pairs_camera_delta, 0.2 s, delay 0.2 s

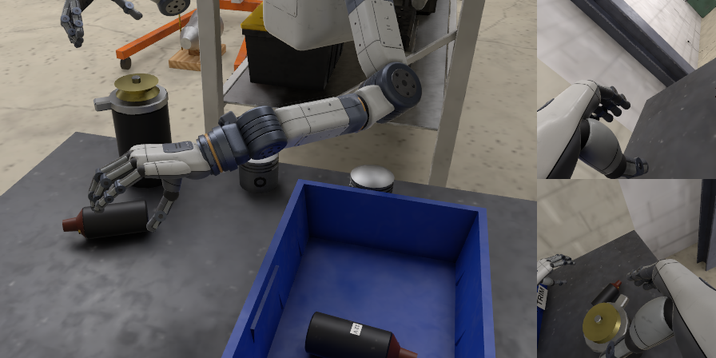R -295 -286 1050, 56 82 -16, -77 43 -47, 96, tips 15 -12 123, 21 106 124, 4 106 125, -13 107 122, -28 104 102. L -202 44 812, -54 82 20, 81 43 39, 71, tips 14 -3 125, 22 -90 126, 3 -89 126, -13 -85 123, -29 -90 109. Camera 627, 0 -83 -55

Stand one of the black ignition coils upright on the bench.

R: position x=+0 y=+0 z=+0 | L: position x=-12 y=-12 z=+25 rotation rx=-10.7 ry=+13.5 rz=+2.2 grip=+2 thumb thumb_x=+1 thumb_y=+1 thumb_z=-1 index index_x=-1 index_y=+0 index_z=-1 middle middle_x=+1 middle_y=-2 middle_z=-1 ring ring_x=+0 ring_y=-6 ring_z=-1 little little_x=+1 little_y=-3 little_z=+0
